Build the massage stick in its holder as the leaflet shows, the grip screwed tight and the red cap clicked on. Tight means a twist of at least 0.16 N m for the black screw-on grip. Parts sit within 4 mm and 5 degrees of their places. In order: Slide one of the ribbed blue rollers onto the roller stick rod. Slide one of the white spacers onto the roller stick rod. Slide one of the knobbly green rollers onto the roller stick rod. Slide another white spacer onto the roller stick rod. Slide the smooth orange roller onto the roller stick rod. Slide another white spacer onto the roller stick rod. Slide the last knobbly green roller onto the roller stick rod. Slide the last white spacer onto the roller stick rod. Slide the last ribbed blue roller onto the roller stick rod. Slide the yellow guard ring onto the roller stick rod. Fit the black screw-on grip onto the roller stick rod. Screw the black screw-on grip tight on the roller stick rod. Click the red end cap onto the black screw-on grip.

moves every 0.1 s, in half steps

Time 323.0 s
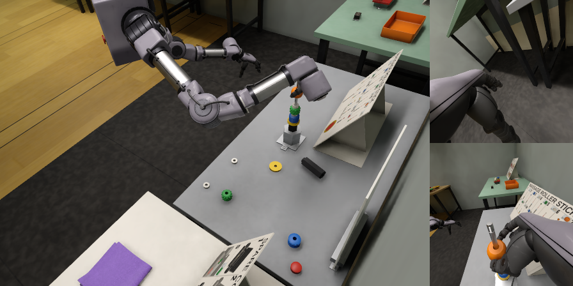C546 R560684478459576550583509555024t514517624i522567626m505544563r488543556l472540551e480660435 L528773642500600500407500463096t515512623i526395624m505394625r484394622l460398603e434701602

R498554500
R500528498
hold
hold
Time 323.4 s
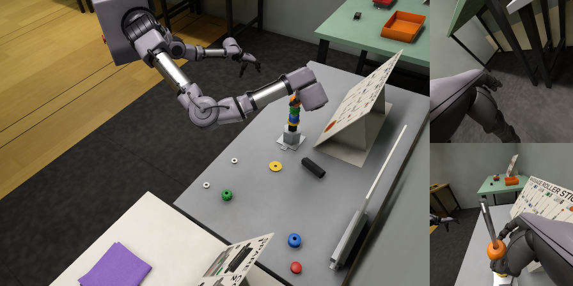C546 R559692478459577550583509555023t514517624i522567626m505544563r488543556l472540551e479663435 L528773642500600500407500463096t515512623i526395624m505394625r484394622l460398603e434701602

hold
R500502500t502508499i499492498
Rt500499500i500499500
R500502502i500501500
R502500498
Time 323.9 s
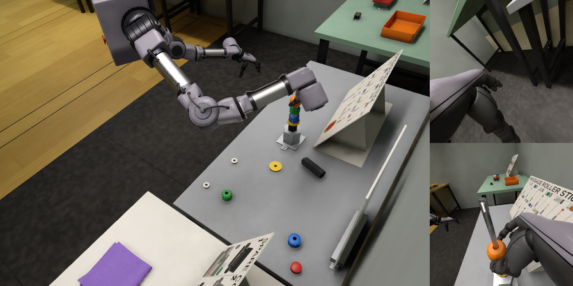C546 R559692478459577549583509555026t514515624i522568626m505544563r488543556l472540551e479663435 L528773642500600500407500463096t515512623i526395624m505394625r484394622l460398603e434701602

R515498479t501500500i500501500
R528496459t500499500i500501500
R532494454t500495500i500505500m500500501
R526496459t500493500i501511500m500499505r500498504l500498504
